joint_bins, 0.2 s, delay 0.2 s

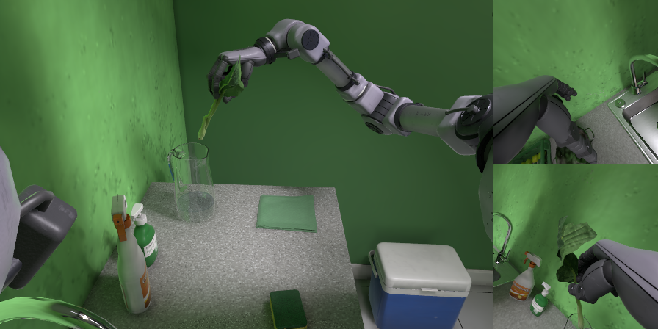R joints 37 65 109 87 -65 6, 557 -413 1308, 38 35 -86, 82 30 49, 10, tips 13 35 124, 22 62 125, 5 58 125, -12 43 56, -28 40 50. L joints -22 145 69 -23 49 164, 592 425 1385, 0 0 -100, -100 0 0, 96, tips 15 12 123, 26 -105 124, 5 -106 125, -16 -106 122, -40 -102 103. Torso joints 497. Camera 422 448 1608, 8 -87 -49, -100 -8 -2

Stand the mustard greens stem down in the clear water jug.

140 111 113 123 111 124 0 128 128 128 128 128 128 128 128 128 128 128 128 128 128 128 128 128 128 128 128 128 255 128 128 128 128 128 128 128 128 128 128 128 128 128 128 128 128
